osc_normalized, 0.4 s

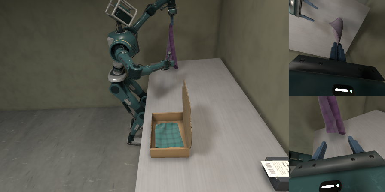R 427 -90 180, 18 92 -34, 98 -19 0, 70. L 467 85 462, 1 1 -100, -8 100 1, 2. Base. Camera 388 -1544 828, -12 82 -56, 99 7 -11

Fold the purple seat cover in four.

[0.000, 0.000, 0.000, 0.000, 0.000, 0.000, -0.27, 0.000, 0.000, 0.000, 0.000, 0.000, 0.000, 1.00, 0.000, 0.000, 0.000]
